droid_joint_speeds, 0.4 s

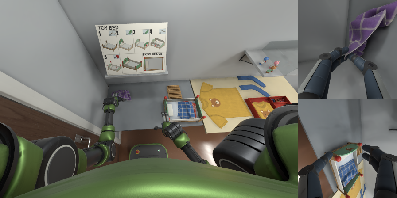R joints -33 -37 132 -1 -85 33, 331 -124 206, 76 5 -64, 65 -6 76, 74, tips 0 -46 146, 12 45 147, -12 45 147. L joints 6 2 80 1 -60 -3, 624 271 100, 88 6 -48, -47 -3 -88, 0, tips 0 5 146, 12 -4 148, -12 -6 147. Torso joints 748. Base. Camera 96 -4 975, 47 -3 -88, -6 -100 0

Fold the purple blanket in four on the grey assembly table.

[0.00, 0.00, 0.00, 0.00, 0.00, 0.00, 0.41, 0.000, 0.000, 0.000, 0.000, 0.000, 0.000, 0.000, 0.000, 0.000, -0.13, -0.26, 0.57, -0.03, -0.33, 0.08, 1.00, 0.000, 0.000, 0.000, 0.000, 0.000, 0.000, 0.000, 0.000, 0.000, 0.000, 0.000, 0.000, 0.000]
